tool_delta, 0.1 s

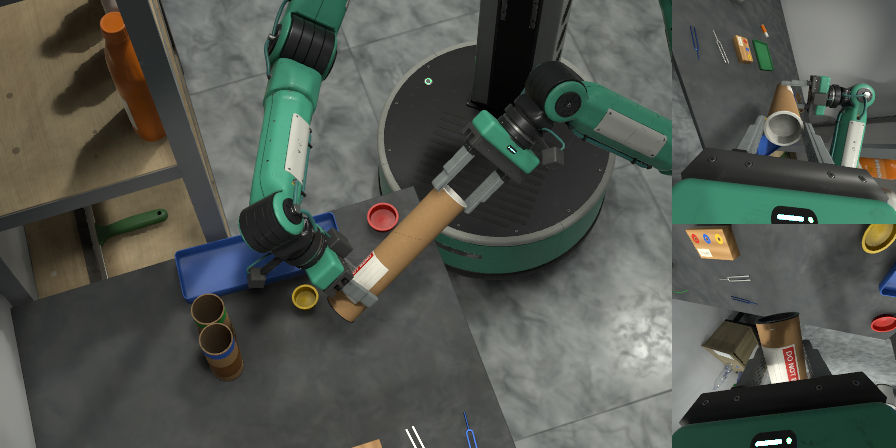R -58 1575 685, 58 80 -14, -35 40 85, 53. L 87 1477 790, -70 49 -51, -66 -71 23, 55. Camera 1789, -5 89 45, 100 6 0

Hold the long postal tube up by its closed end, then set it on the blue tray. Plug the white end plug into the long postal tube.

R502500499502499501490 L501500497500500500521
